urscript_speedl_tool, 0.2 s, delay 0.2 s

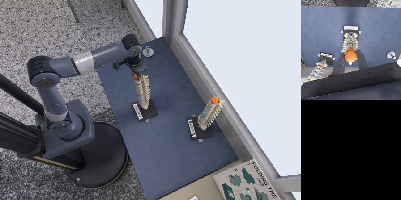R -92 836 524, 0 100 0, -66 0 75, 30. Base. Camera 1287, -3 91 42, 100 3 0

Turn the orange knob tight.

speedl(in_tool([0.000, 0.000, 0.000, 0.00, 0.00, 0.00]), a=5)
rq_move(162)
set_base([0.000, 0.000, 0.00])
